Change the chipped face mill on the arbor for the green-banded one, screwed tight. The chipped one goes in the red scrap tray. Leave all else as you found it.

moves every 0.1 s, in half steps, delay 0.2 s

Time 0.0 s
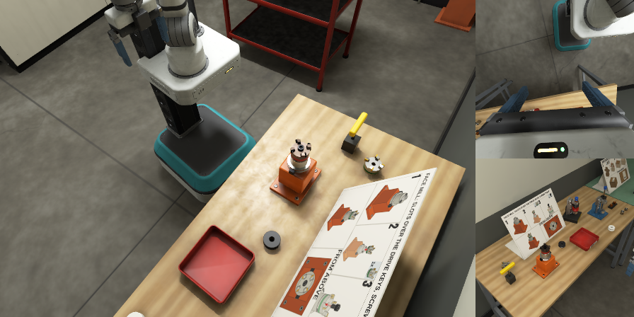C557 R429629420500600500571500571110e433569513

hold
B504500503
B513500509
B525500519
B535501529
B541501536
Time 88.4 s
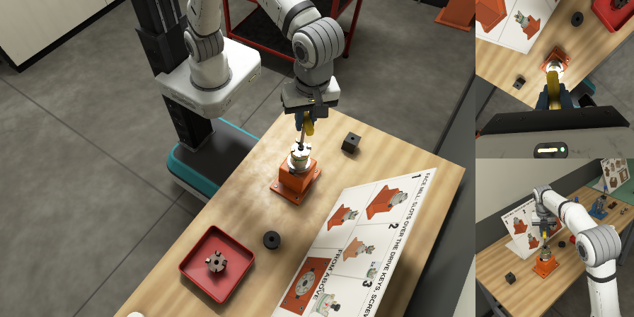C557 R525648367500600500400500492017e478577446

R502500502500612500500
R502500502500612500500
R502498500500612500500
R502498500500612500500
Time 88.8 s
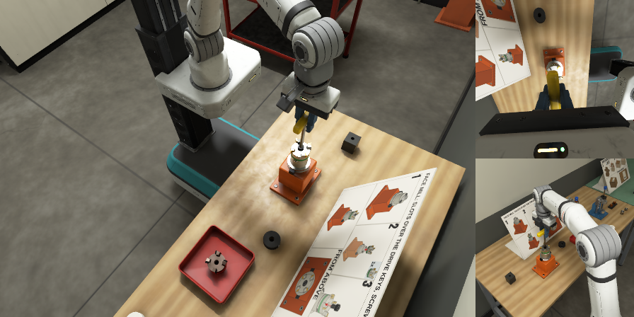C557 R525649368500600500427500568017e478577446

R502500500500612500500
R502500500500612500500
R502500500500612498500
R502500498500612498500
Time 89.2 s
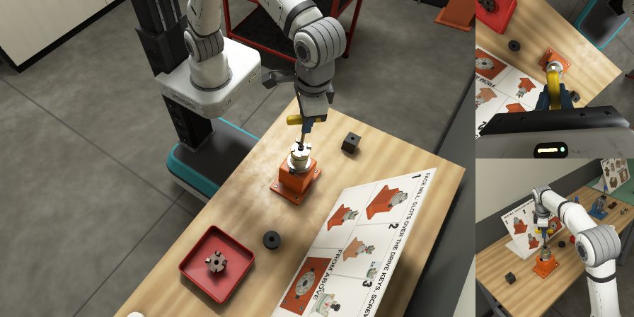C557 R525649367499600500503500600017e478577446

R502500498500612498500
R502500498500614498500
R502500498500614498500
R500500498500612498500
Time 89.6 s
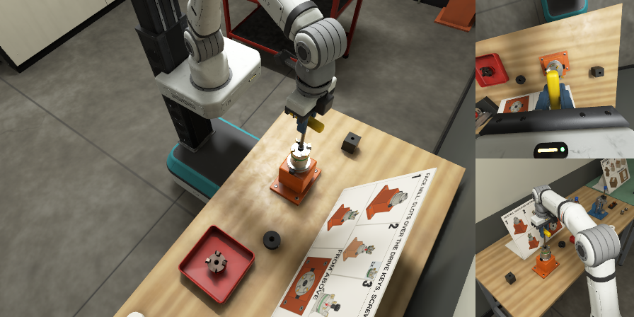C557 R525649367499600500577501563017e478577446

R500500498500612498500
R500500500498612498500
R500500500498612500500
R500500498498612500500
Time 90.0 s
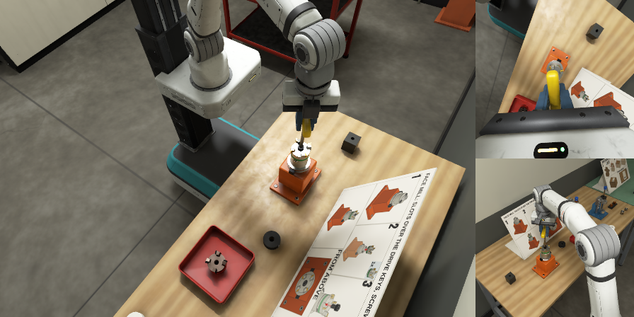C557 R525649367500600501599500483017e478577445

R500498498500602500500
R500490498500556498500
R500484500498502498500
R502486500498448498500
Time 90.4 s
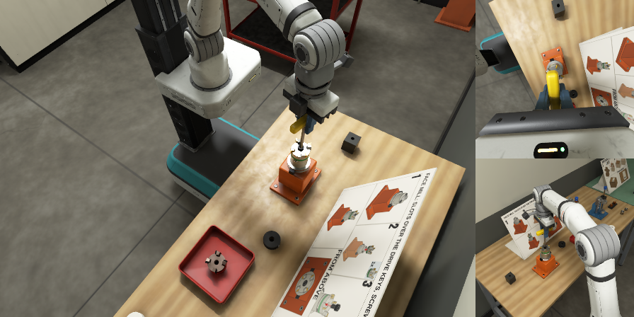C557 R525649367500600501559501420017e478577445

R502494500500408500500
R502500500500392500500
R500500502500390500500
R500498502500390500500
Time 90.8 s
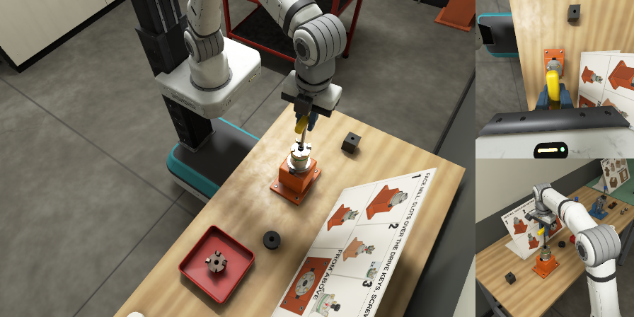C557 R525647367500600500589500455017e478577446

R500500500500390500500
R500500500500390500500
R500500502500390500500
R500498502500390500500
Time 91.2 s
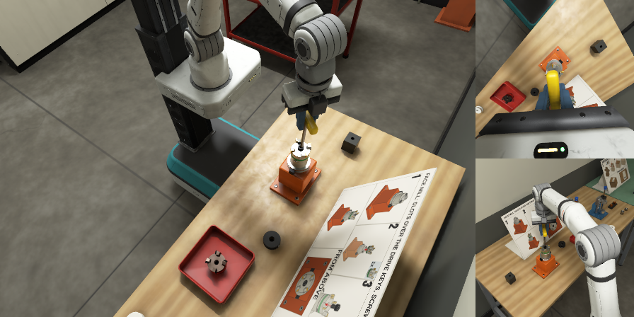C557 R525647367500600500593500536017e478577446

R500498502500390500500
R498498502500390500500
R498500502500390500500
R498500500500390500500
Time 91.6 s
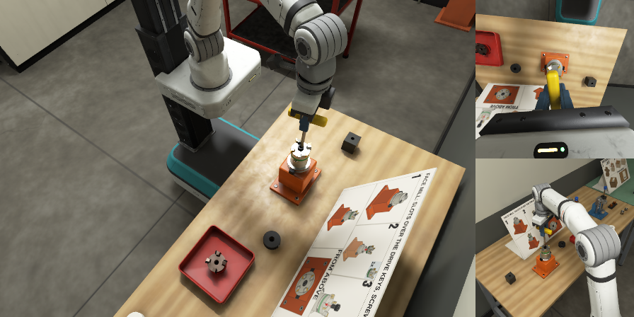C557 R525647367500600500536500593017e478577446

R500500500500390500500
R498498500500390500500
R498498500500390500500
R498498500500390498500
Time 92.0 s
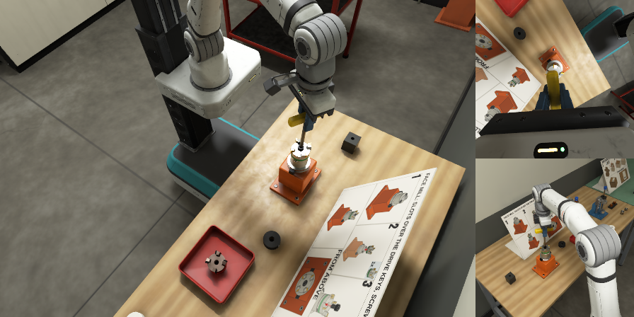C557 R525647367500600500455500589017e478577446

R498500500500390498500
R498500500500390500500
R500500500500398500500
R500506500500436500500
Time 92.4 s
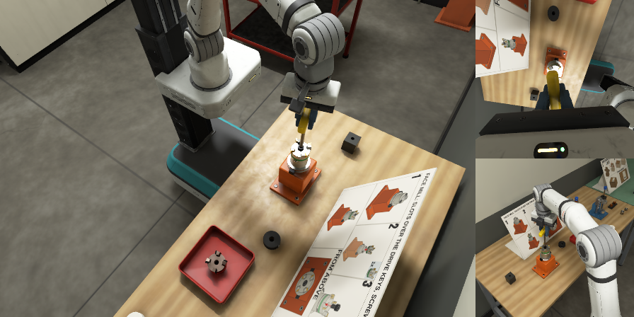C557 R525647368500600500404500526017e477577447

R500514500500478500500
hold
R500504500500500500500
hold
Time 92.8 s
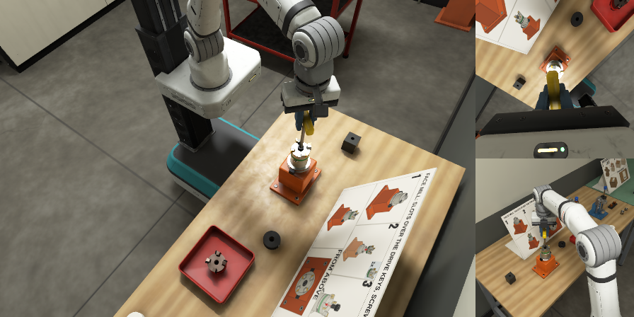C557 R525649368500600500401500488017e478577446

hold
R500498500500546500500
R500498500500594500500
R500498500500610500500
R502498500500612500500
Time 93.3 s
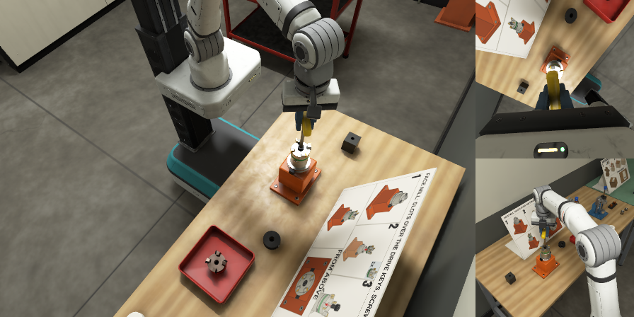C557 R525649367500600500401500512017e478577446

R502498500500612500500
R502498500500612500500
R502498500500612500500
R502498500500612500500
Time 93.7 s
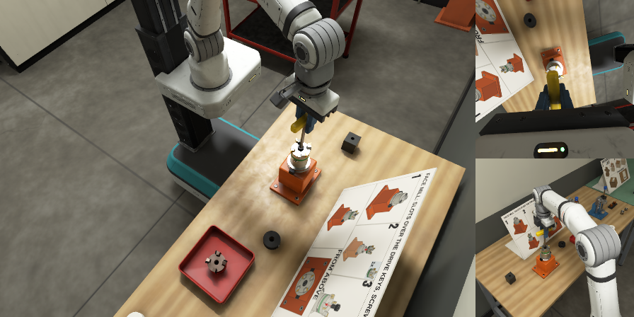C557 R525649367500600500443500582017e478577446

R502498500500612500500
R502498500500612498500
R502498500500612498500
R502498500500612498500
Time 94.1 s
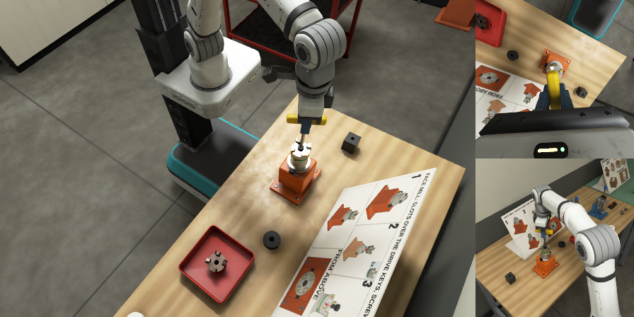C557 R525649367499600500524500597017e478577446

R502498500500612500500
R502498498500612498500
R500498498500612498500
R500498498498614498500
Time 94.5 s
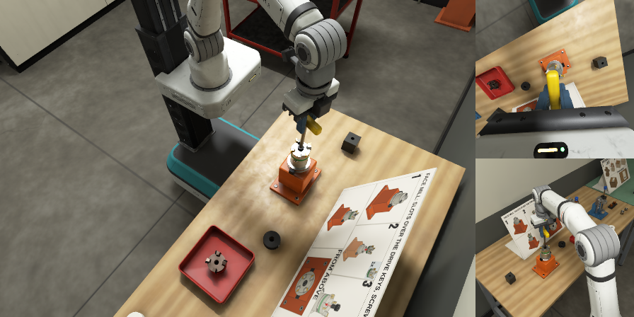C557 R525649367499600500584501555017e478577445

R500498500498614500500
R500500500498612500500
R500500498498612498500
R500498498500602498500
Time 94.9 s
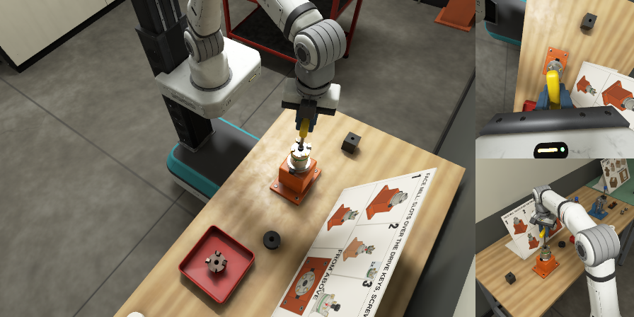C557 R525649367499600500593501463017e478577445

R500490498500556498500
R500484500498502498500
R502486500498446498500
R500494500500408500500
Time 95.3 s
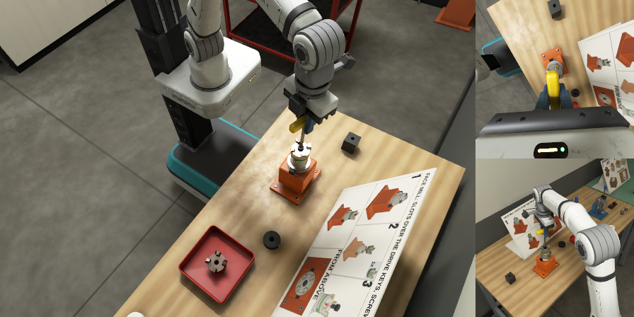C557 R525649367500600501558501419017e478577445

R502500500500394500500
R500500502500390500500
R500500502500390500500
R500500500500390500500
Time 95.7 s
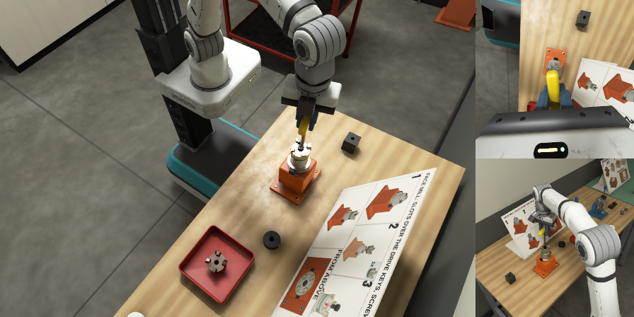C557 R525647367500600500597500474017e478577446

R500500502500390500500
R500498502500390500500
R500498502500390500500
R500500500500390500500
